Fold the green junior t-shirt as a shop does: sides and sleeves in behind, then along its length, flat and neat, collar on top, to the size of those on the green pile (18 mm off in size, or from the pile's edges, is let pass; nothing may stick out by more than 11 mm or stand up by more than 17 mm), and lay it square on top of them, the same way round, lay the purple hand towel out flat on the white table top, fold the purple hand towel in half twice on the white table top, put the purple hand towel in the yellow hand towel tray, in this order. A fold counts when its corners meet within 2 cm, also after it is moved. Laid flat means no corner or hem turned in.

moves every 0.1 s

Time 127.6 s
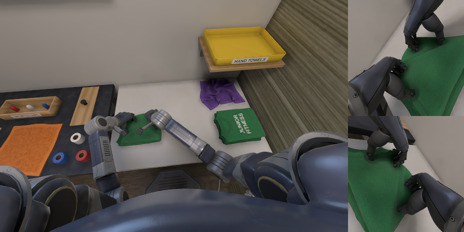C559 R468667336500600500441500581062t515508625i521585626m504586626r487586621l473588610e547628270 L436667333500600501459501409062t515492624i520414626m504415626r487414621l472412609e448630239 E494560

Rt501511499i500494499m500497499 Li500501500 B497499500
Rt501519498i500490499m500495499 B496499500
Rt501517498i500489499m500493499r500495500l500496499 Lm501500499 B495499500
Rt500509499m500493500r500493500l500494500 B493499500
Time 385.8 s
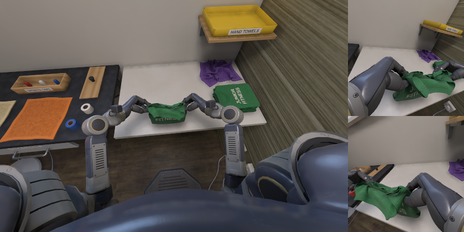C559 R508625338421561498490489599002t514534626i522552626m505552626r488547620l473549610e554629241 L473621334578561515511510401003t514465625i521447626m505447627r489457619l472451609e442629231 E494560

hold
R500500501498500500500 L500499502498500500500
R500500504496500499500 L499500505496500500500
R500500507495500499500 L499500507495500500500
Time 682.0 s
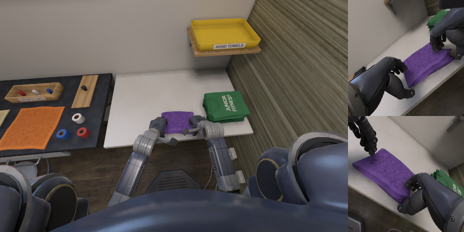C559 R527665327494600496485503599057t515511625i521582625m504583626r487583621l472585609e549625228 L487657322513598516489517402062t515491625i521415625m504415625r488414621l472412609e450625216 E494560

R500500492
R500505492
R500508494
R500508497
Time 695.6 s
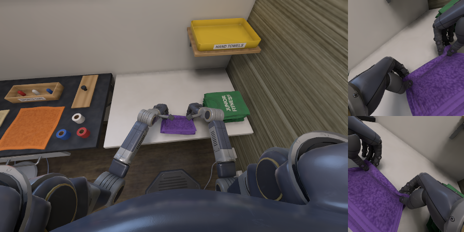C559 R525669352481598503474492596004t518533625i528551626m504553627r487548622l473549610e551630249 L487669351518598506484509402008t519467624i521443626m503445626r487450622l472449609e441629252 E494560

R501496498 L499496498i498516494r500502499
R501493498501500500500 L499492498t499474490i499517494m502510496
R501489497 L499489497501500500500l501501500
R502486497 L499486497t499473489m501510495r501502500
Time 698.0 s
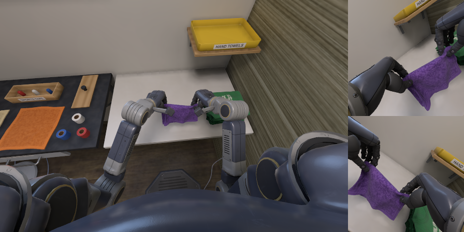C559 R526626342477596518475476594004t517534625i525552626m505553627r487548622l473549610e551629246 L488626341521596520484524404006t520466624i518443626m505446627r488453622l473451609e441629251 E494560

Ri494481492 Lt498473489
hold
Lt497472489
hold
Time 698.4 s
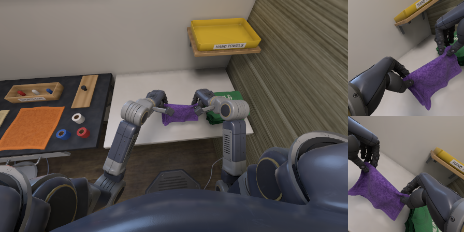C559 R526626342477596518475476594004t516534625i523552626m505552627r487548622l473549610e551629247 L488626341521596521484524404006t522466625i523444627m505446627r488453622l473451609e441629251 E494560

Rm500489495
hold
Lm500512494
hold
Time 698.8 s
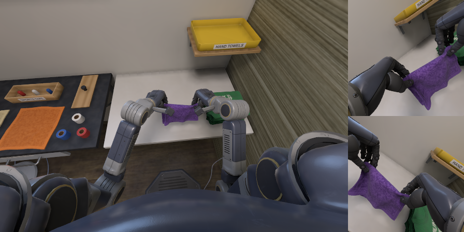C559 R526626342477596518475476594003t515533625i523552626m504552627r487548622l473549610e551629247 L488626341521596520484524404006t523466625i523444627m505446627r488453622l473451609e441629251 E494560

Rt503531488
hold
hold
hold
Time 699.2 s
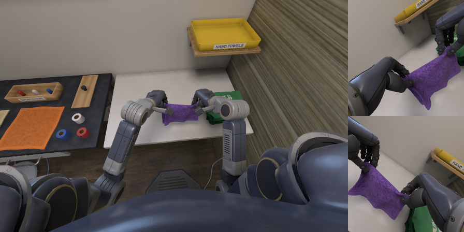C559 R526626342477596518475476594003t515534625i523552626m504552627r487548622l473549610e551629247 L488626341521596520484524404006t523466625i523444627m505446627r488453622l473451609e441629251 E494560

hold
Rt503531487
hold
hold
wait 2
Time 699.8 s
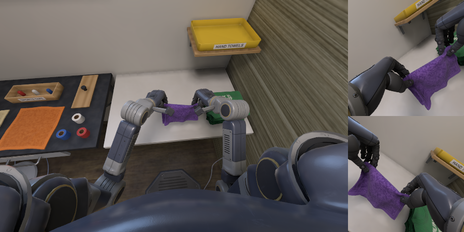C559 R526626342477596518475476594003t515534625i523552626m504552627r487548622l473549610e551629247 L488626341521596520484524404006t523466625i523444627m505446627r488453622l473451609e441629251 E494560

R501494499501500500500 L500493499501500500500
R501487498502500501500 L500487499502500500500
R501482498503500501500 L499482499503500499500
R500479499504500501500 L499480498504500499500
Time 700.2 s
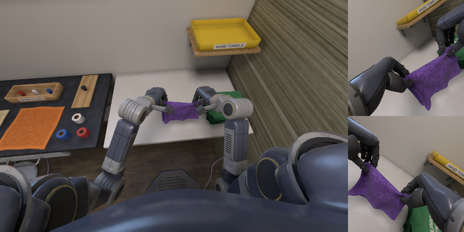C559 R526620342476595521475473593003t515534625i523552626m504552627r487548622l473549610e551630249 L488620341522595524485527405006t523466625i523444627m505446627r488453622l473451609e441629253 E494560

R500476498504500501500 L499476498505500500500
R500473498504500501500 L499473498505500500500
R500471498505500501500 L500470499505500499500
R501470498505500501500 L500470499505500499500e494494521
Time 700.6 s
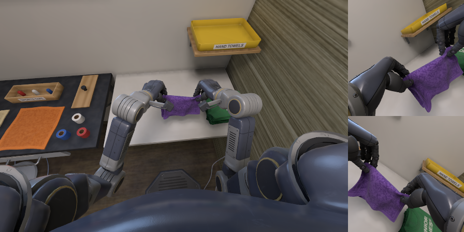C559 R526608342475593528476466591003t515534625i523553626m504552627r487548622l473549610e552630255 L488608341522592531485534407005t523465625i523444627m505446627r488453622l473451609e440627259 E494560

R501469498505500501500m501488494 L499469498505500499500
R500469499505500502500 L499469498505500499500
R500471498505500502500 L500471498505500499500
R500472498505500501500e508495525 L500472498505500499500
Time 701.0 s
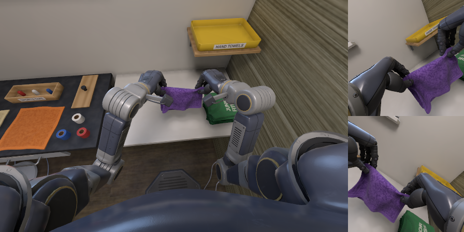C560 R526595342473590535477459588003t515534625i522553626m503552627r487548622l473549610e554629265 L488595341523590538485541410005t523465625i523443627m505446627r488453622l473451609e438624268 E494560

R500474498504500501500 L500475498504500499500
R501478498504500501500 L499478498504500499500
R500482498503500501500 L499482498503500500500
R500486498502500501500 L500486498502500500500
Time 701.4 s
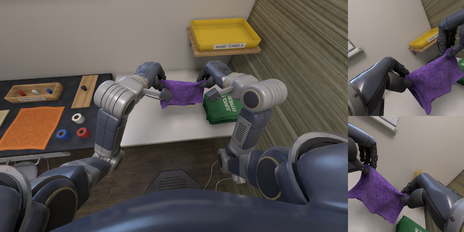C560 R526586342472588539478454586003t515534625i522553626m503553627r487548622l473549610e556626275 L488586341524588542486546412005t523465625i523443627m505446627r488453622l473451609e438621276 E494560

R500492499 L500491499
R500497499501500500500 L499496499501500500500
hold
hold
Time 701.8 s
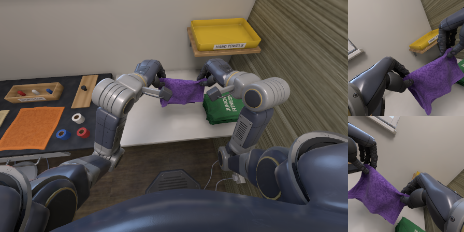C560 R526585342472587540478453586003t515534625i522553626m503553627r487548622l473549610e557625277 L488584341524587543486547413005t523465625i523443627m505446627r488453622l473451609e438620278 E494560

L500500498
hold
R500498499 L500498499
R500494499e501495501 L500494499e498495500
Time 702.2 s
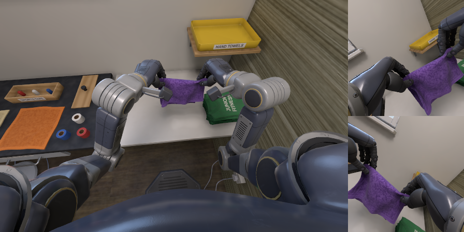C560 R526584342472587540478453586003t515534625i522553626m503553627r487548622l473549610e557625277 L488584341524587543486547413005t523465625i523443627m505446627r488453622l473451609e438620278 E494560

R500488499e500488499 L499488499e498488499
R500481498e500482499 L499481499e499482499
R500476498e500478503 L500476498e500478502
R500472499e501475509 L500472498e500475506
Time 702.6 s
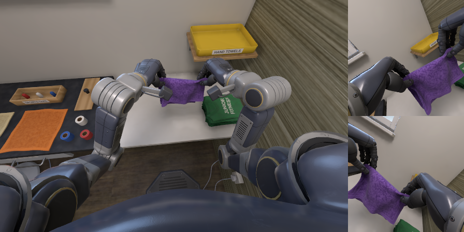C559 R526583342472587540478453586003t515534625i522553626m503553627r487548622l473549610e557626279 L488583341524587543486547413005t523465625i523443627m505446627r488453622l473451609e438621279 E494560

R500475499e501477505 L499475499e499477503
R500478499e501479502 L499478499e499479501
R500480498e500481499 L500480499e500481498
R500480498e500481498 L500480498e500481498
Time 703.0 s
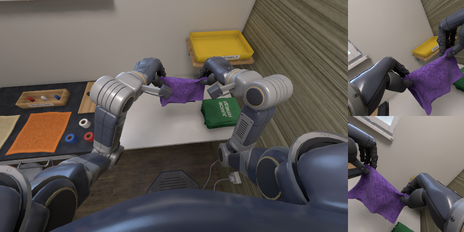C560 R526583342472587540478453586003t515534625i522553626m503553627r487548622l473549610e557625280 L488583341524587543486547413005t523465625i523443627m505446627r488453622l473451609e438620280 E494560

R500480498e500480499 L499480498e499481498
R500479499e500480500 L499479499e499481499
R500478499e500479501 L500478499e500480500
R500478499e500479500 L500478499e500480500
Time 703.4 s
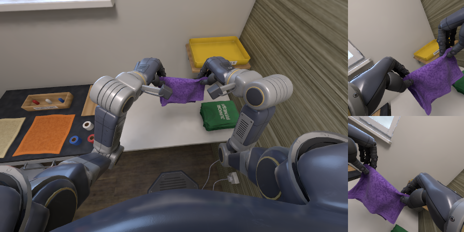C560 R526583342472587540478453586003t515534625i522553626m503553627r487548622l473549610e557625280 L488583341524587543486547413005t523465625i523443627m505446627r488453622l473451609e438620280 E494560

R500479499e500479500 L499478499e499480499
R500480498e499480498 L499480498e499481498
R500481498e499481497 L500481498e499482497
R500484498e499483492 L500484498e499484493
